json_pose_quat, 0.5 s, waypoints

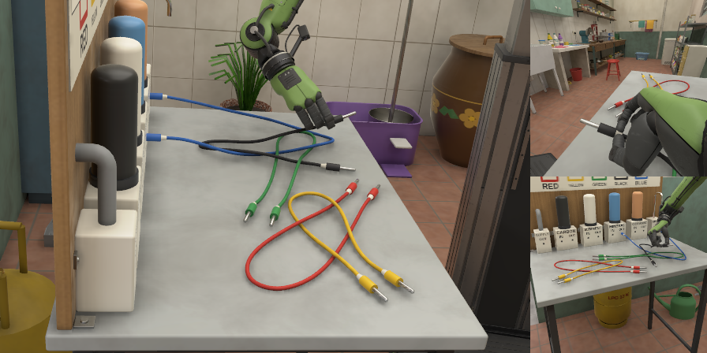R 229 -489 845, -8 57 -82, 95 30 11, 0, tips 18 36 106, 20 53 108, 7 44 64, -10 41 57. Base. Camera 1520 -493 1317, -91 -7 -41, -12 99 9
{"arm": {"position": [0.229, -0.489, 0.845], "rotation": [0.207, -0.548, -0.780, -0.219], "gripper": 0.000, "thumb": [0.018, 0.036, 0.106], "index": [0.020, 0.053, 0.108], "middle": [0.007, 0.044, 0.064], "ring": [-0.010, 0.041, 0.057]}, "base": [0.000, 0.000, 0.000]}

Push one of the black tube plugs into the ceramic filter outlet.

{"arm": {"position": [0.228, -0.488, 0.852], "rotation": [0.215, -0.538, -0.783, -0.225], "thumb": [0.019, 0.044, 0.102], "index": [0.020, 0.046, 0.104], "middle": [0.007, 0.045, 0.063], "ring": [-0.010, 0.043, 0.056]}}
